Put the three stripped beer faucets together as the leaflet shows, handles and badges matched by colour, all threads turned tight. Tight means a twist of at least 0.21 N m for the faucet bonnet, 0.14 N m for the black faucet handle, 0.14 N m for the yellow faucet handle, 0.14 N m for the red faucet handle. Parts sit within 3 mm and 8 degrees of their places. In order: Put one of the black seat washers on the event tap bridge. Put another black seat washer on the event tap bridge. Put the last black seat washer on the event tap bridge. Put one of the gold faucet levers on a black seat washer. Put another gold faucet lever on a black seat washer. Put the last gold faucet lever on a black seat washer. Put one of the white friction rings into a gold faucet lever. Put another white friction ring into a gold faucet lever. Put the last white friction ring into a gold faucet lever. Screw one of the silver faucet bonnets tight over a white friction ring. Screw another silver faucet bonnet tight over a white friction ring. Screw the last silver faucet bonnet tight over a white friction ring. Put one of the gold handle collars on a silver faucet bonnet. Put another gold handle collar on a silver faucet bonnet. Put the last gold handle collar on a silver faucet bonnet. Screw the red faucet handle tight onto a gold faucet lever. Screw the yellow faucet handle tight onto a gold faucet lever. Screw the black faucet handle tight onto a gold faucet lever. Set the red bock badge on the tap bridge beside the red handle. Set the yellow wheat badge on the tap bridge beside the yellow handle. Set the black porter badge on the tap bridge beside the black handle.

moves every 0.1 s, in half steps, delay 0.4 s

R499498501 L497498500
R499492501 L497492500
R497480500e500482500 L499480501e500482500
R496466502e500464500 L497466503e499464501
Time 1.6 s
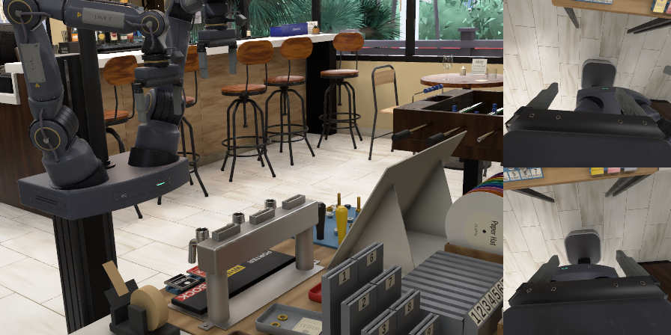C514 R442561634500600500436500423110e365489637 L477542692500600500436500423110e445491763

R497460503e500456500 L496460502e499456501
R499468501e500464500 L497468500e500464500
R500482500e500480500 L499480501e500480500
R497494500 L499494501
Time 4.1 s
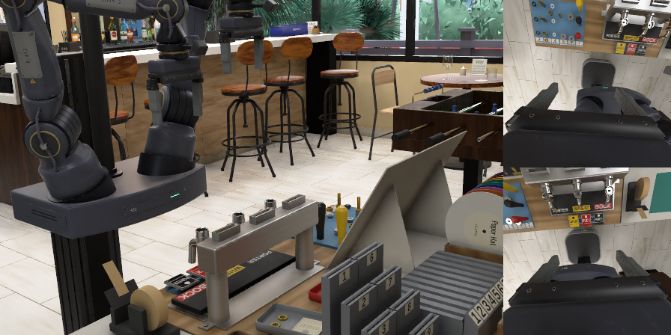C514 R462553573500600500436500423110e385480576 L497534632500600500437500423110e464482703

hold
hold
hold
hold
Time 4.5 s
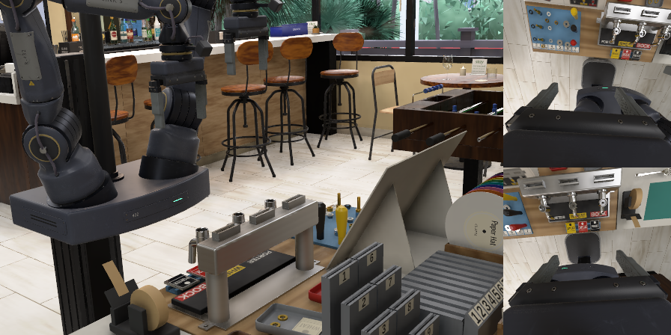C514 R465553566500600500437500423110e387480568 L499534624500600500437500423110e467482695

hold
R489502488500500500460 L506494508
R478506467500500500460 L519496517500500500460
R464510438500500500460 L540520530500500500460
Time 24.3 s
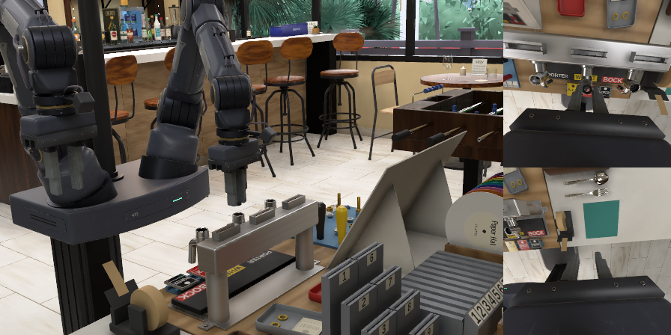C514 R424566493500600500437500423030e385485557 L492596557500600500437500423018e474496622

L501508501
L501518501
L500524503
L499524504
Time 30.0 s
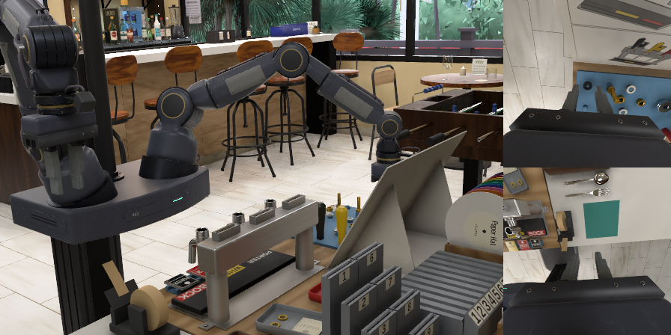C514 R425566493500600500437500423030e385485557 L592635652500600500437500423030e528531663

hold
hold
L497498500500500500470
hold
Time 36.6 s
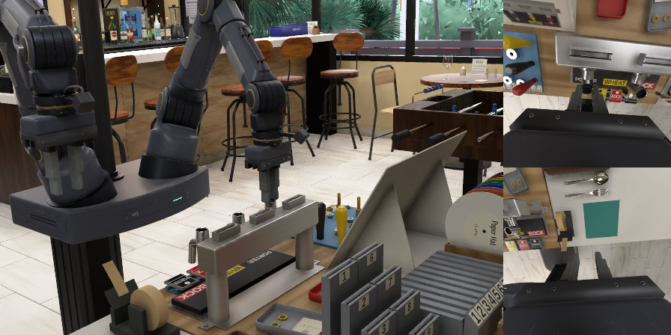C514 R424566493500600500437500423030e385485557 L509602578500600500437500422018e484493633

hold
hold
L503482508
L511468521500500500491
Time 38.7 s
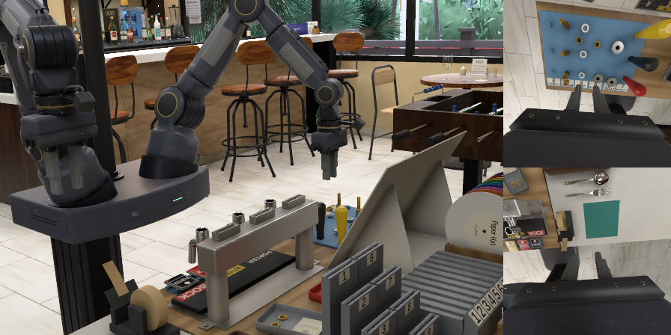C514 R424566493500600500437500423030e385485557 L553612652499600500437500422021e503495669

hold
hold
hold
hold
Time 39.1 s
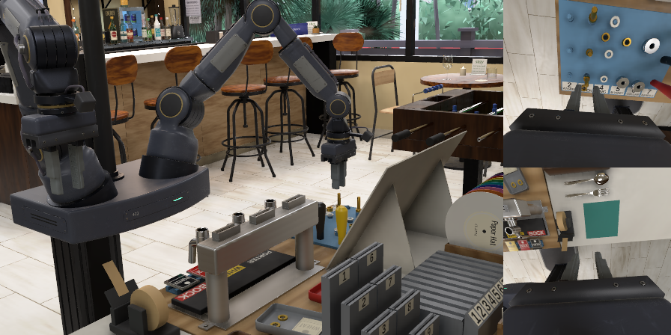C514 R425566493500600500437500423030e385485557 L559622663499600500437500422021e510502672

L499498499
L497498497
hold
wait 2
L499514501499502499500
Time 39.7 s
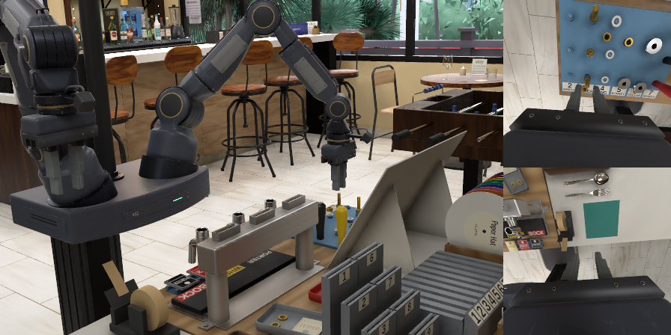C514 R425566493500600500437500423030e385485557 L559622663500600500437500422021e511502672

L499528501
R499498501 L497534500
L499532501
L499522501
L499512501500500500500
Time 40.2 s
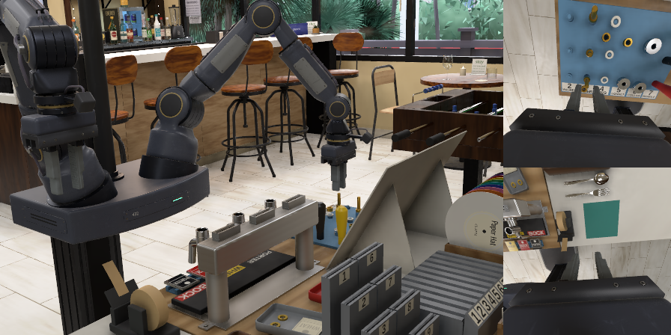C514 R424566493500600500437500423030e385485557 L559624663500600500437500423021e512504672

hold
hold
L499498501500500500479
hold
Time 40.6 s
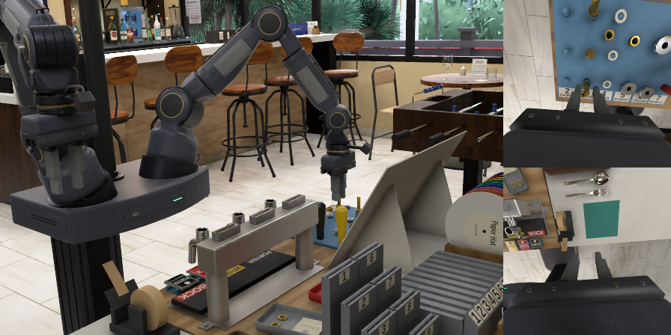C514 R425566493500600500437500423030e385485557 L559630663500600500437500423021e515507671

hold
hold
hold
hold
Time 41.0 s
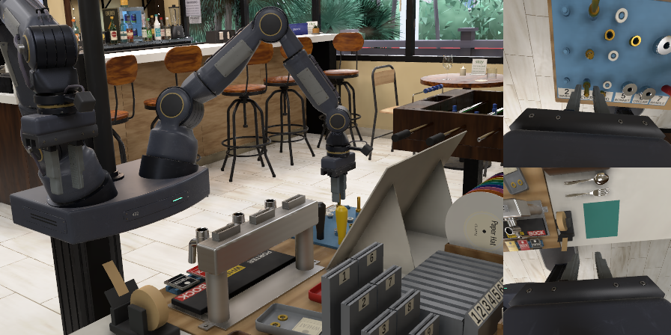C514 R425566493500600500437500423030e385485557 L559631663500600500437500423021e515507671

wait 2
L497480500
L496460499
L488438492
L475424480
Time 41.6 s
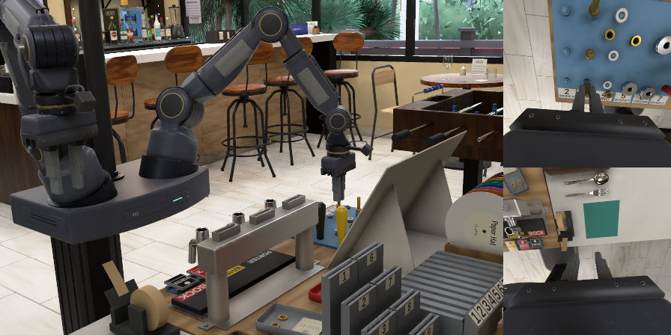C514 R425566493500600500437500423030e385485557 L559631663500600500437500423007e515507671

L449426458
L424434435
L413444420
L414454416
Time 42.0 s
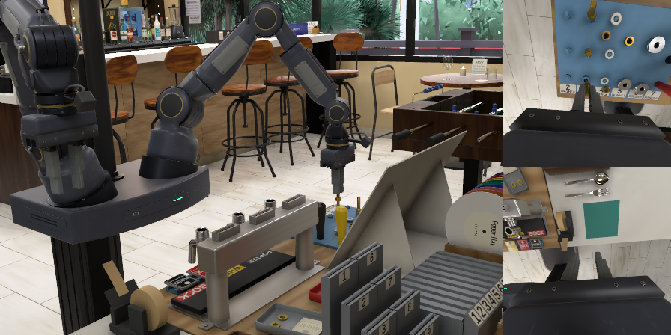C514 R425566493499600500437500423030e385485557 L558623662500600500436500423007e511502672

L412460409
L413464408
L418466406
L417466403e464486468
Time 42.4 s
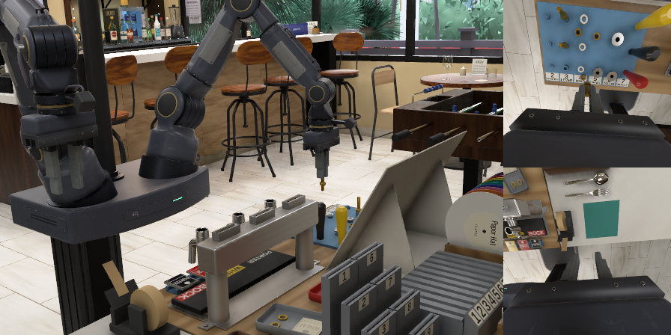C514 R424566493500600500437500423030e385485557 L544609649500600500437500423007e497491670

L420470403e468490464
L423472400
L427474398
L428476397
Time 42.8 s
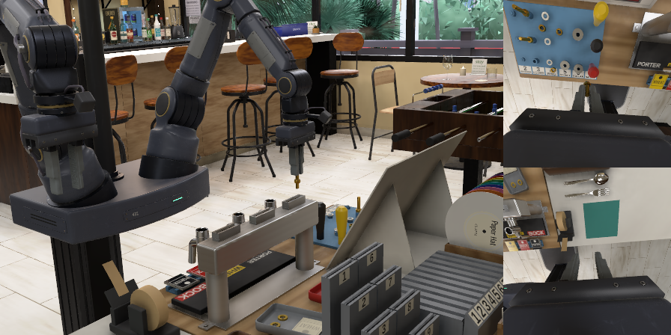C514 R424566493500600500437500423030e385485557 L526600628501600500437500423007e487485666

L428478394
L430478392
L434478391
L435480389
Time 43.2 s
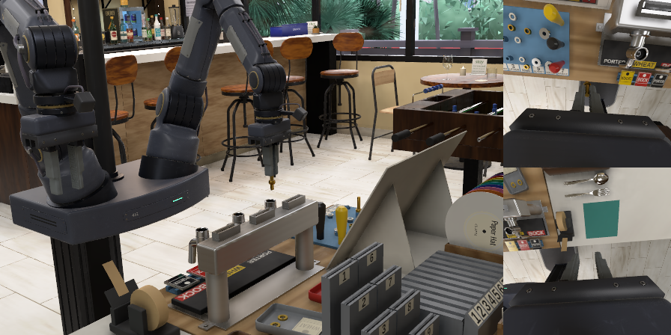C514 R424566493500600500437500423030e385485557 L509594606500600500437501423007e481484657

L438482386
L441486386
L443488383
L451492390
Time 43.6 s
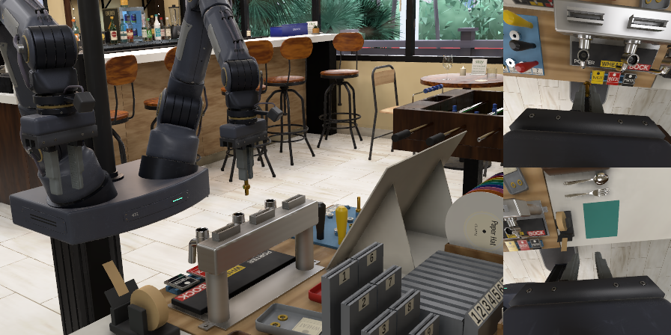C514 R424566493500600500437500423030e385485557 L495590582500600500437501423007e476486643

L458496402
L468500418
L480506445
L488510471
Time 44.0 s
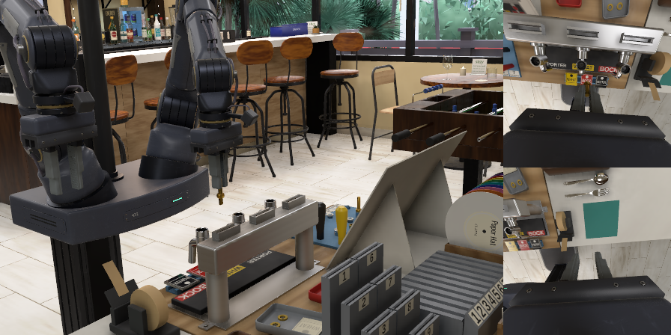C514 R424566493500600500437500423030e385485557 L482587556500600501437501423007e470493625

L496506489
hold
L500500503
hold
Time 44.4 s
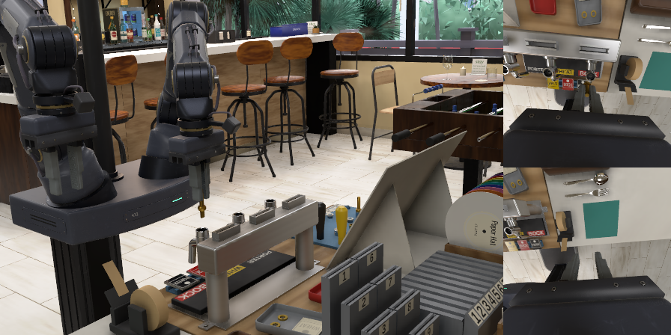C514 R424566492500600500437500423030e385485557 L475587537500600501437501423007e466503611

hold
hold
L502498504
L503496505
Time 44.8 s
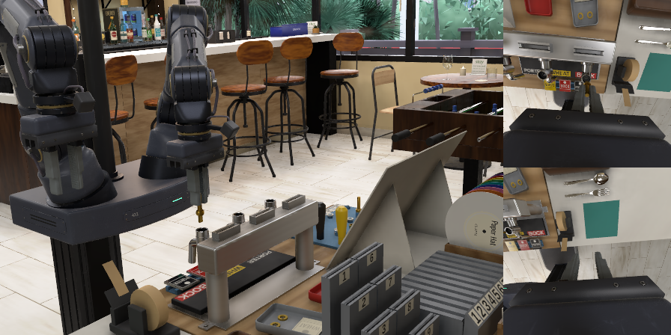C514 R424566493500600500437500423030e385485557 L474588536500600500437500423007e466504610

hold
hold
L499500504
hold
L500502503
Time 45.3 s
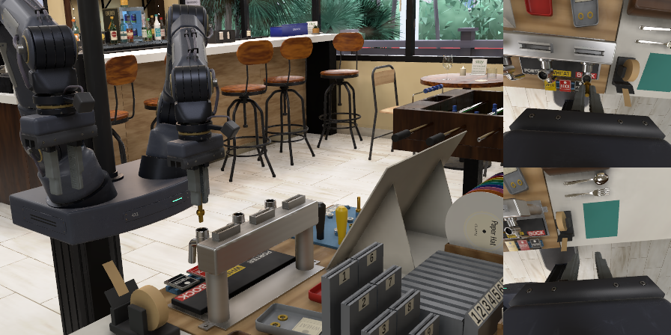C514 R424566493500600500437500423030e385485557 L474588536500600500437500423007e466504610

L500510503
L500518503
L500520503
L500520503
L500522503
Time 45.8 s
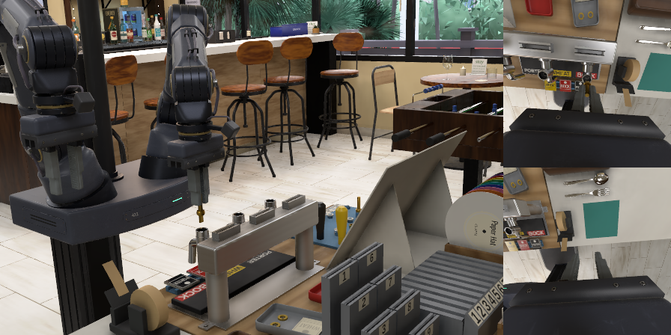C514 R424566493500600500437500423030e385485557 L474589536500600500437500423007e466504610

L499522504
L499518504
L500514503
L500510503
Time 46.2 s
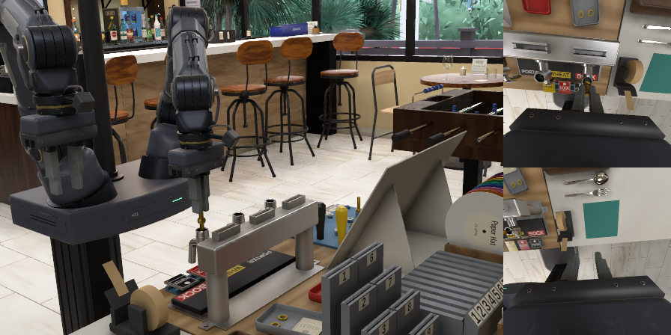C514 R424566493500600500437500423030e385485557 L475593536500600500437500423007e466505609

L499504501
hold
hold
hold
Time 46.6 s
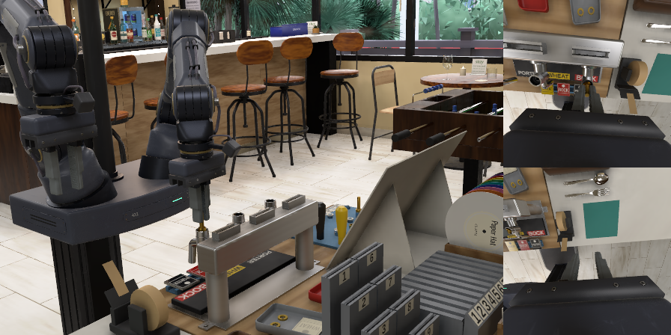C514 R424566493500600500437500423030e385485557 L474597536500600500437500423007e466507608

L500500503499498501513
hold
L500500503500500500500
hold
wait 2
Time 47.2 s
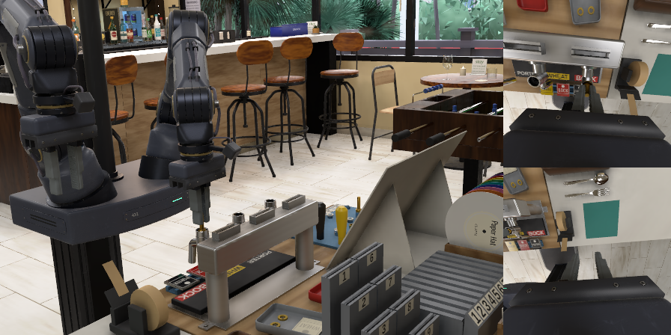C514 R424566493500600500437500423030e385485557 L474598536500600500437500422007e466507608

hold
hold
L500480503
L500460503
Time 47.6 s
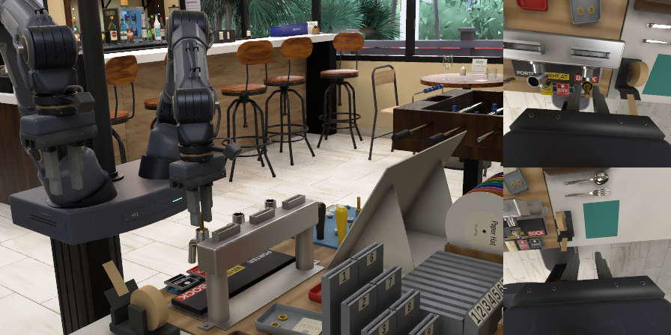C514 R424566493500600500437500423030e385485557 L474598536500600500437500422020e466507607

L497434503
L500422506
L516436522
L534462543
L557486569
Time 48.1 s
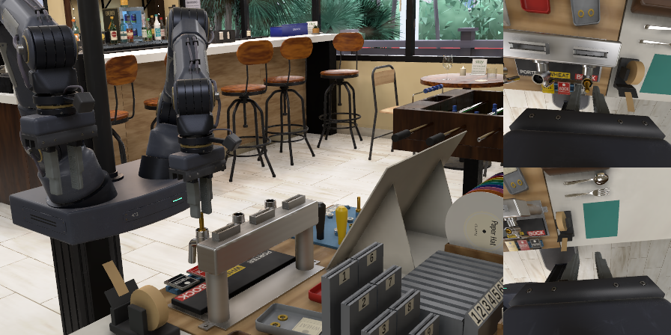C514 R424566493500600500437500423030e385485557 L475592536500600500437500422020e466506609

L571502586
L581510598
L584514601
L581518598
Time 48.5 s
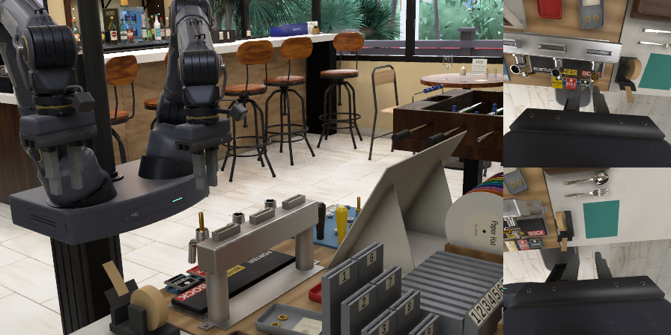C514 R424566493500600500437500423030e385485557 L479581542500600500437500422020e467500615

L584520601
L581520598
L584524601
L583526600
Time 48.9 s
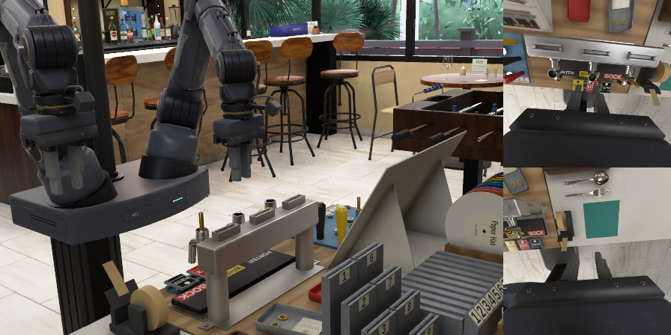C514 R424566493500600500437500423030e385485557 L497584563500600500437500422020e476492629

L581526598
L581526598
L580528597
L580530597
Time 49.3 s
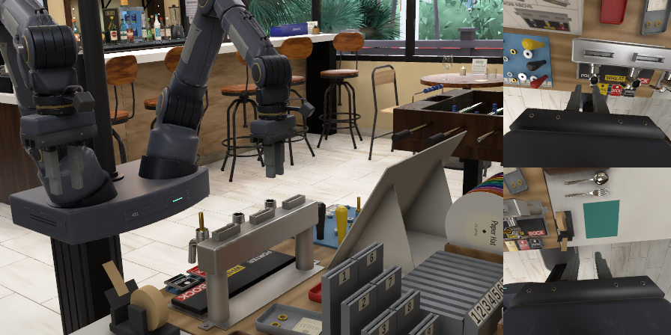C514 R424566493500600500437500423030e385485557 L517590587500600500437499422020e485489645

L581532598
L581534598
L580536597
L578538593
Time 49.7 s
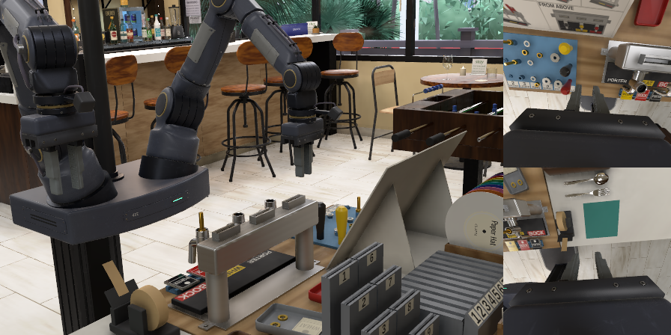C514 R424566493500600500437500423030e385485557 L533595606500600500437499422020e490489652

L580542597
L577544592
L571550586
L560552574
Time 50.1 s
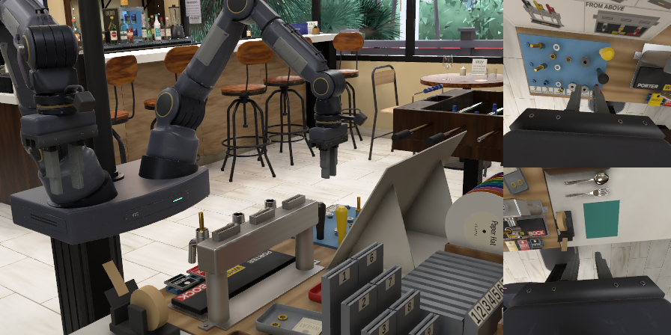C514 R424566493500600500437500423030e385485557 L550603627499600500437499422020e499493659

L546550557
L526540534
L511528515
L502512504
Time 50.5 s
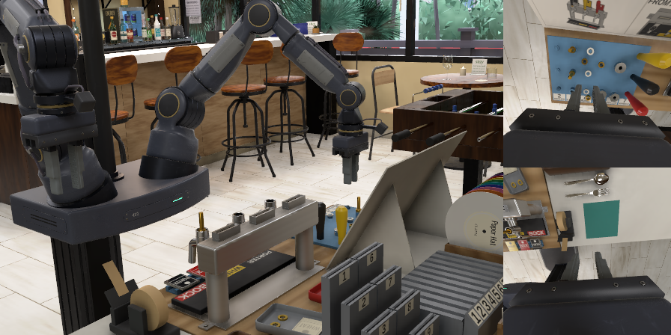C514 R424566493500600500437500423030e385485557 L566614647499600500437499422020e510502665

hold
L497498500
hold
hold
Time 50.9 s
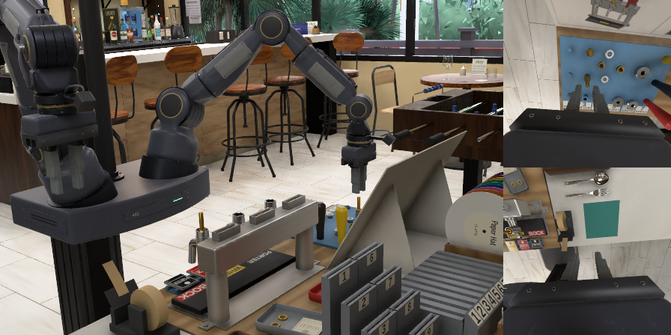C514 R425566493500600500437500423030e385485557 L572622653499600500437499422020e516509667

hold
L499500499
L497500497
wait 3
L499512501
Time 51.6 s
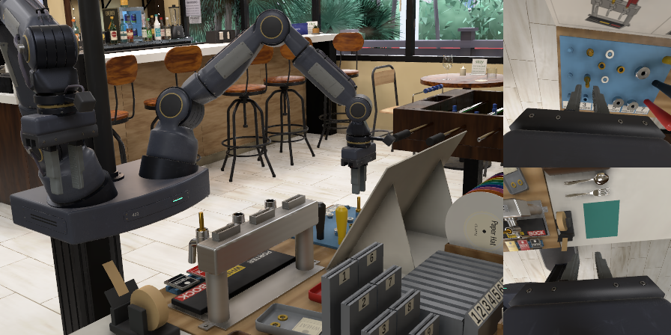C514 R425566493500600500437500423030e385485557 L572622653500600500437500422020e517509667

L499526501
L499534501
L499532501
L497522500
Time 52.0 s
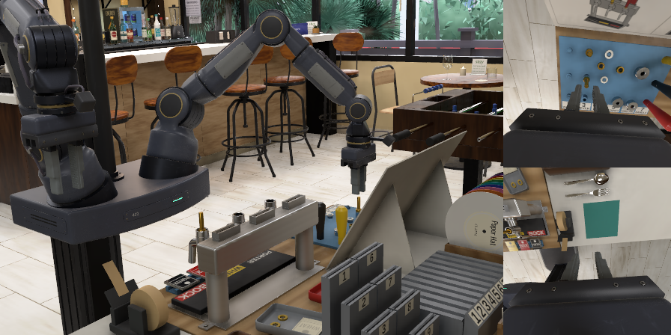C514 R425566493500600500437500423030e385485557 L571623653500600500437500422020e517509667

L499510501
hold
hold
L497498500500502500479
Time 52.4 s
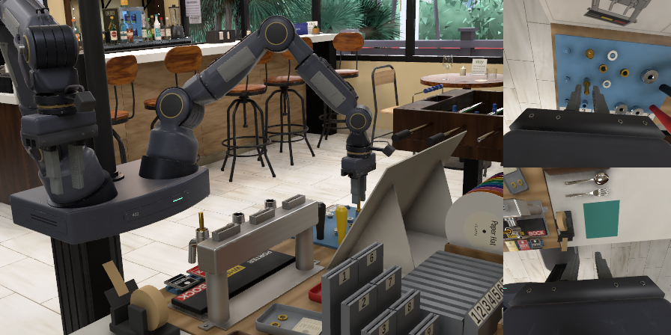C514 R425566493500600500437500423030e385485557 L571630653500600500437500422020e519513666

hold
hold
hold
hold
hold
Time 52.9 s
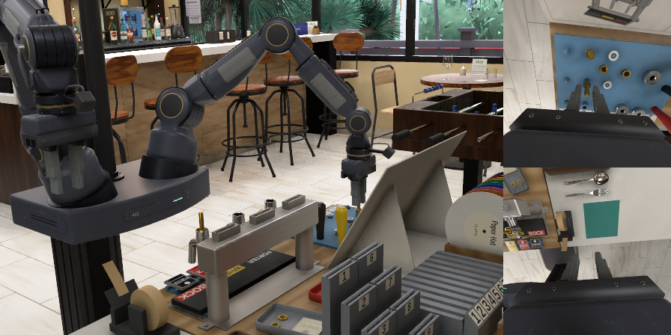C514 R425566493500600500437500423030e385485557 L571631653500600500437500423020e520514666

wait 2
L499480501
L497460500
L487438494
L471424485
